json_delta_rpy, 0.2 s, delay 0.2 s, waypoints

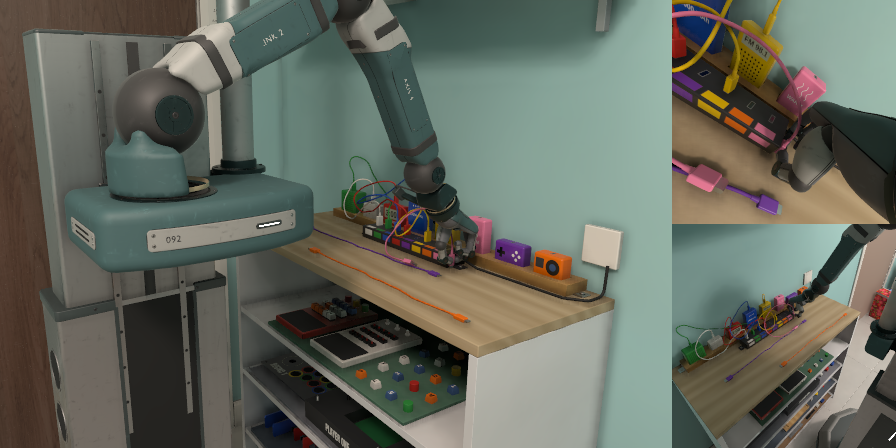R 46 603 9, -10 1 -99, 14 99 0, 1, tips 15 34 106, 18 57 108, 7 43 68. Base. Camera 813 -272 376, -78 58 -24, 60 80 1

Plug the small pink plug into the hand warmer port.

{"arm": {"position": {"x": -0.2, "y": -0.2, "z": 10.9}, "rotation": {"roll": -0.2, "pitch": 0.2, "yaw": -0.1}, "grip": 0.00, "thumb": {"thumb_x": 4.0, "thumb_y": 3.8, "thumb_z": -1.9}, "index": {"index_x": 0.2, "index_y": -2.0, "index_z": -0.9}, "middle": {"middle_x": 0.0, "middle_y": 1.0, "middle_z": -2.0}}, "base": {"forward": -0.5, "left": 0.0, "turn_left": 0.0}}
